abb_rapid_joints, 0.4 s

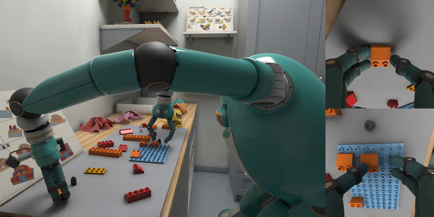R joints 108 52 -73 125 83 -88 -82, 403 -58 57, 8 2 -100, -100 2 -8, 36, tips 0 -27 146, 12 26 147, -12 26 147. L joints 115 70 -106 60 -54 79 -48, 593 371 34, -15 -20 -97, 59 -80 7, 29, tips 0 24 146, 12 -22 147, -12 -21 147. Torso joints 364. Base. Camera 259 883 338, 14 -98 -16, -99 -14 1
T_ROB_R: MoveAbsJ [107.5,52.0,-72.7,125.0,83.5,-88.5,-82.0], vmax, fine, tool0;
T_ROB_R: g_MoveTo 35.8;
T_ROB_R: Set_thumb [0.0,-27.1,145.6];
T_ROB_R: Set_index [11.5,25.6,146.8];
T_ROB_R: Set_middle [-11.5,26.2,146.8];
T_ROB_L: MoveAbsJ [115.3,69.8,-105.7,59.5,-53.7,78.6,-48.0], vmax, fine, tool0;
T_ROB_L: g_MoveTo 28.9;
T_ROB_L: Set_thumb [0.0,24.3,146.0];
T_ROB_L: Set_index [11.5,-21.8,147.0];
T_ROB_L: Set_middle [-11.5,-21.5,147.0];
Set_torso [364.0];
Set_base [0.0,0.0,0.0];

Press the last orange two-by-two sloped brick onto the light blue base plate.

T_ROB_R: MoveAbsJ [106.3,50.6,-74.4,125.1,81.0,-88.4,-80.9], vmax, fine, tool0;
T_ROB_R: g_MoveTo 36.3;
T_ROB_R: Set_thumb [0.0,-26.6,145.5];
T_ROB_R: Set_index [11.5,26.7,146.8];
T_ROB_R: Set_middle [-11.5,25.9,146.8];
T_ROB_L: MoveAbsJ [118.5,70.2,-108.0,59.6,-52.2,80.0,-48.1], vmax, fine, tool0;
T_ROB_L: g_MoveTo 12.0;
T_ROB_L: Set_thumb [0.0,9.7,140.9];
T_ROB_L: Set_index [11.5,-12.8,144.0];
T_ROB_L: Set_middle [-11.5,-10.8,143.9];
